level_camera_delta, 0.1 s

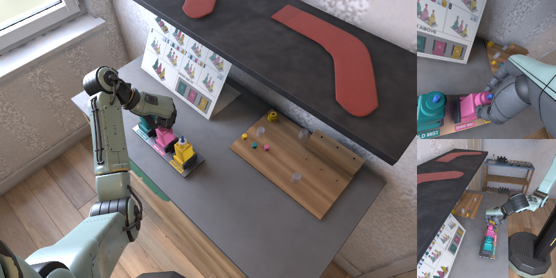R -160 756 561, 0 100 0, 98 0 18, 16, tips 20 32 149, 20 81 150, 8 54 75, -13 52 68. Base. Camera 888, -1 83 55, 100 1 0

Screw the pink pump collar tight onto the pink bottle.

R500500500500498500485t500503499i501498499m500500500r500500500 B500500500
